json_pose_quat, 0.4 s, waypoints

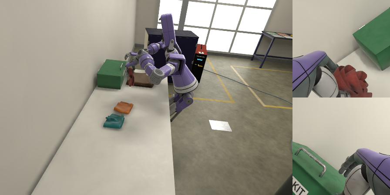R 513 -258 198, 60 20 -78, 73 25 63, 49, tips 15 15 125, 21 79 125, 4 79 125, -12 80 122. L 444 199 263, 0 0 -100, -100 1 0, 13, tips 15 -26 125, 22 -55 125, 3 -53 126, -13 -49 122. Base. Camera 290 1693 991, -1 -84 -54, -100 -5 9
{"right": {"position": [0.513, -0.258, 0.198], "rotation": [0.195, 0.549, 0.766, 0.273], "gripper": 0.049, "thumb": [0.015, 0.015, 0.125], "index": [0.021, 0.079, 0.125], "middle": [0.004, 0.079, 0.125], "ring": [-0.012, 0.080, 0.122]}, "left": {"position": [0.444, 0.199, 0.263], "rotation": [0.000, -0.705, 0.710, -0.001], "gripper": 0.013, "thumb": [0.015, -0.026, 0.125], "index": [0.022, -0.055, 0.125], "middle": [0.003, -0.053, 0.126], "ring": [-0.013, -0.049, 0.122]}, "base": [0.000, 0.000, 0.000]}

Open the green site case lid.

{"right": {"position": [0.528, -0.280, 0.167], "rotation": [0.227, 0.529, 0.751, 0.324], "thumb": [0.015, 0.014, 0.125], "index": [0.021, 0.079, 0.126], "middle": [0.004, 0.079, 0.126]}, "left": {"position": [0.444, 0.200, 0.263], "rotation": [0.000, -0.707, 0.707, -0.002], "gripper": 0.000, "thumb": [0.016, -0.045, 0.120], "index": [0.021, -0.047, 0.123], "middle": [0.004, -0.046, 0.123], "ring": [-0.013, -0.048, 0.121]}, "base": [-0.001, 0.000, 0.000]}
